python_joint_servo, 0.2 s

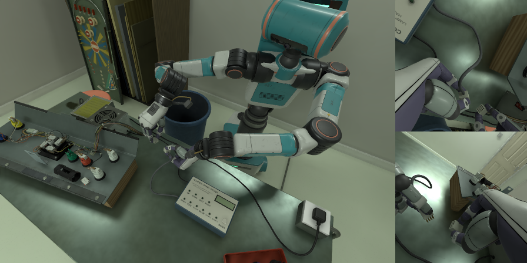R joints -9 70 44 132 50 -88 55, 472 -458 75, 13 -2 -99, 83 -54 12, 0, tips 16 35 122, 16 61 122, 7 32 70, -8 28 64, -17 31 57. L joints 100 -14 -85 61 104 -52 122, 509 -394 65, -43 -89 -17, -35 -1 94, 0, tips 14 -38 122, 17 -60 122, 7 -33 70, -8 -29 64, -17 -31 56. Torso joints 134. Camera 870 -252 601, -66 -8 -75, -18 98 6
right.servo_j([-0.150, 1.214, 0.766, 2.304, 0.875, -1.540, 0.968])
right.gripper.move(0.000)
right.move_thumb(0.016, 0.035, 0.122)
right.move_index(0.016, 0.061, 0.122)
right.move_middle(0.007, 0.032, 0.070)
right.move_ring(-0.008, 0.028, 0.064)
right.move_little(-0.017, 0.031, 0.057)
left.servo_j([1.746, -0.252, -1.491, 1.066, 1.813, -0.903, 2.121])
left.gripper.move(0.000)
left.move_thumb(0.014, -0.038, 0.122)
left.move_index(0.017, -0.060, 0.122)
left.move_middle(0.007, -0.033, 0.070)
left.move_ring(-0.008, -0.029, 0.064)
left.move_little(-0.017, -0.031, 0.056)
torso.move(0.134)

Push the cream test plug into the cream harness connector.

right.servo_j([-0.146, 1.223, 0.759, 2.310, 0.870, -1.544, 0.987])
right.move_thumb(0.017, 0.053, 0.114)
right.move_index(0.019, 0.044, 0.116)
right.move_middle(0.007, 0.032, 0.069)
right.move_ring(-0.008, 0.028, 0.063)
left.servo_j([1.729, -0.238, -1.492, 1.109, 1.811, -0.856, 2.277])
left.gripper.move(0.001)
left.move_thumb(0.019, -0.058, 0.113)
left.move_index(0.019, -0.041, 0.116)
left.move_ring(-0.008, -0.029, 0.062)
left.move_little(-0.016, -0.031, 0.058)
